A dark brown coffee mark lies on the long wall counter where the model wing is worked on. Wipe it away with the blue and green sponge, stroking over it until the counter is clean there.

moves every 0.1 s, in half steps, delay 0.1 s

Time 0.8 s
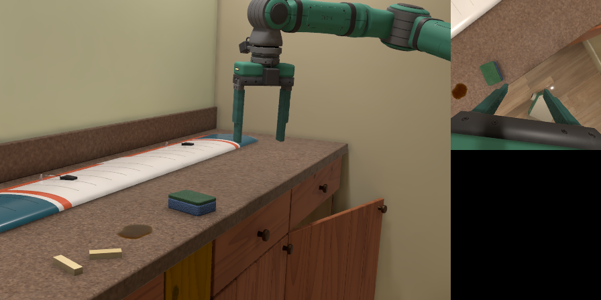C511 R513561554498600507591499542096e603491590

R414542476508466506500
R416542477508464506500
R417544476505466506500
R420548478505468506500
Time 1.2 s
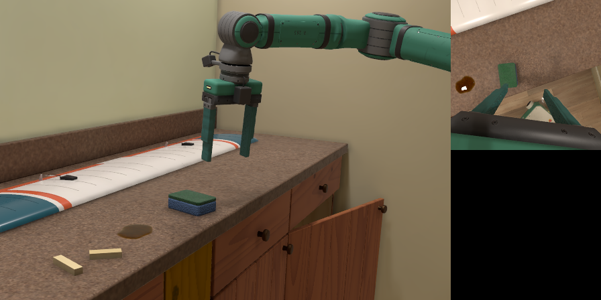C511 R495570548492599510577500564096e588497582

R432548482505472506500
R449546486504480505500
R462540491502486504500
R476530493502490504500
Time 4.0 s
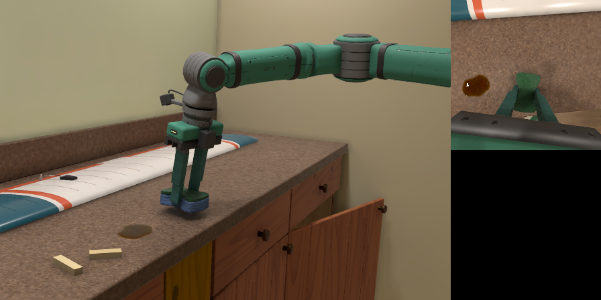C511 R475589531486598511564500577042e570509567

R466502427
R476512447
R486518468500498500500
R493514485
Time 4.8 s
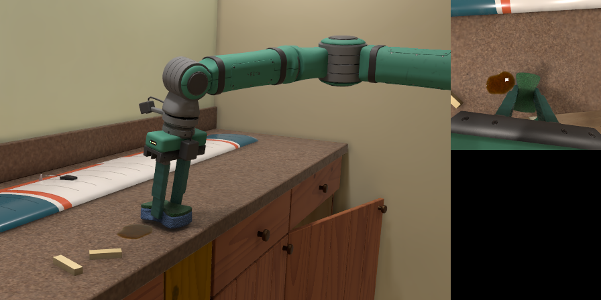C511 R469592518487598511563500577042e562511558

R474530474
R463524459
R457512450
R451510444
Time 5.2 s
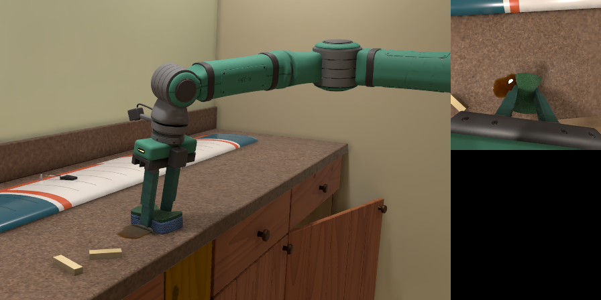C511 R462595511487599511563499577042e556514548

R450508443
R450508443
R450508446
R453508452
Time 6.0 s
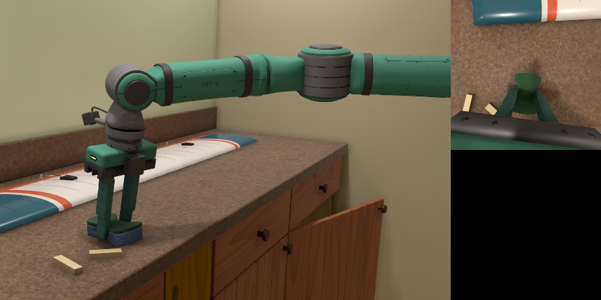C511 R447595497487599511563500578042e547516524

R541506556
R549506559
R550506557
R551506556
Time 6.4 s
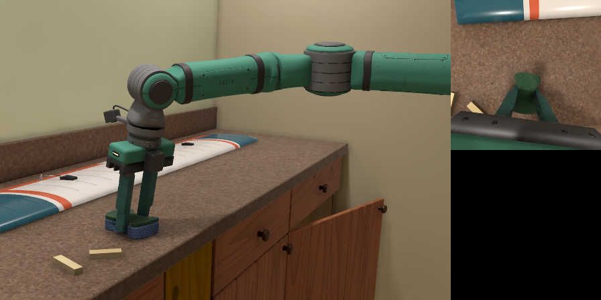C511 R456595508486598511563501578042e553515542

R553506557
R551498556
R550488554e538494561
R543480547
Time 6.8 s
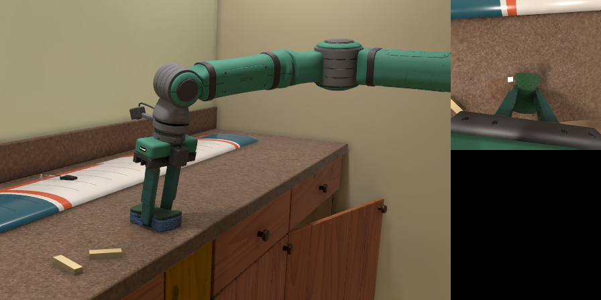C511 R467594519486598511563501578042e562513557

R535474537
R519482521
R507494507
hold
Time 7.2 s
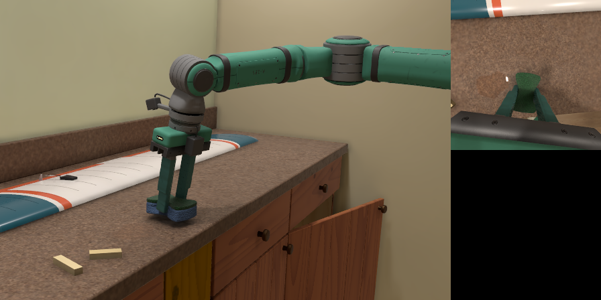C511 R471591524486598511563500578042e566511562

hold
R509494521
R521488544
R530490562
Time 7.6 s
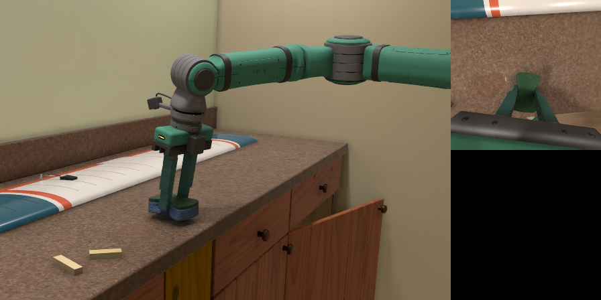C511 R473589529486598511563500577042e569510566

R533500567
R533508565
R525516552
R516522533
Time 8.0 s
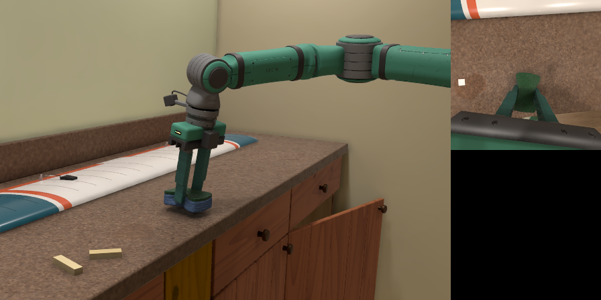C511 R479590541486598511563500577042e576509573

R509524516
R504514505
hold
hold
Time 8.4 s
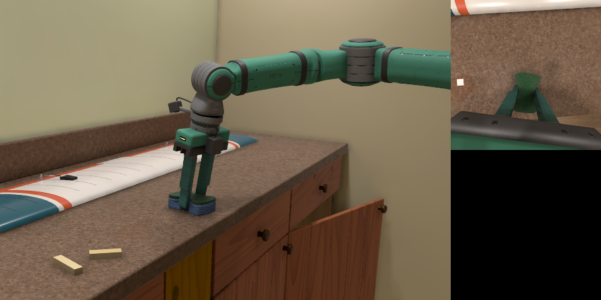C511 R481594544486598511563500578042e578511576

R500500500500502500540
R500498500500502500540
R499490502500500500540
R500476500500500500517
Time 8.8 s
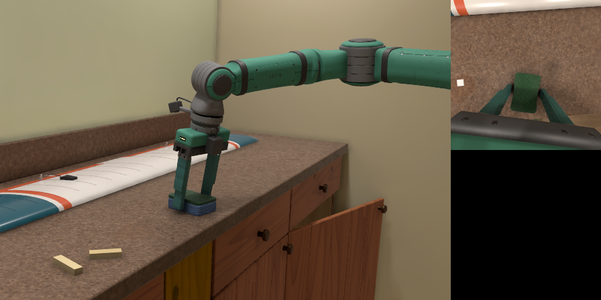C511 R481593544486598511564501577084e578511576

R506450499
R511428498
R526414494
R544412487
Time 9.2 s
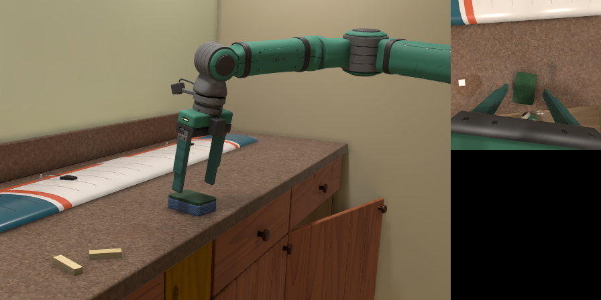C511 R484579543486598511564501577096e581503578

R544424487
R537444489
R522468493
hold
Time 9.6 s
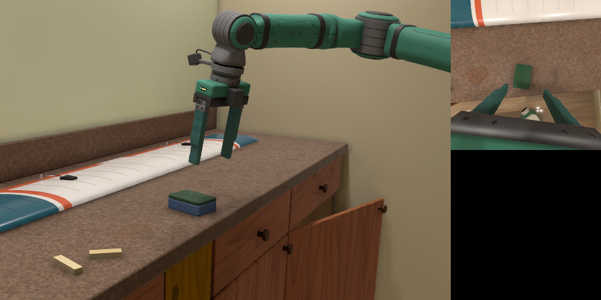C511 R492566541486598511564501577096e587494580

R500500500
hold
hold
hold
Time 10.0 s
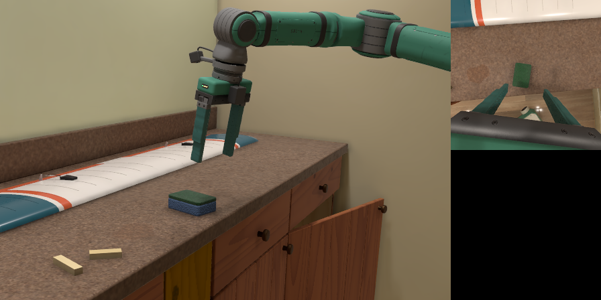C511 R492566541486598511564500577096e586495580

hold
hold
hold
hold
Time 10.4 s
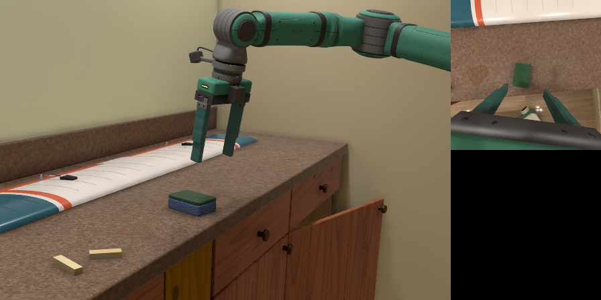C511 R492566541486598511564500577096e586495580

hold
hold
hold
hold
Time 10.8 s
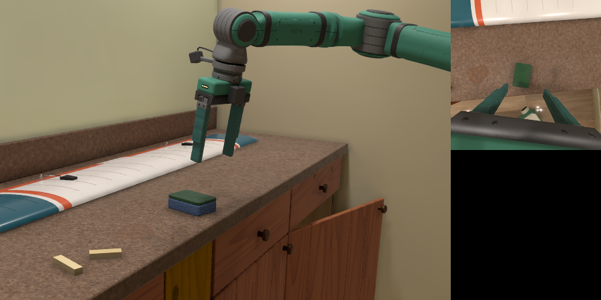C511 R492566541486598511564500577096e586495580

hold
hold
hold
hold
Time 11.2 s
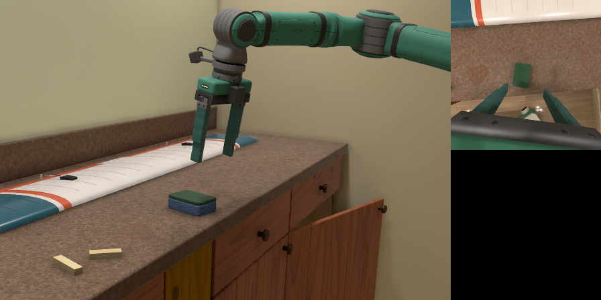C511 R492566541486598511564500577096e586495580

done
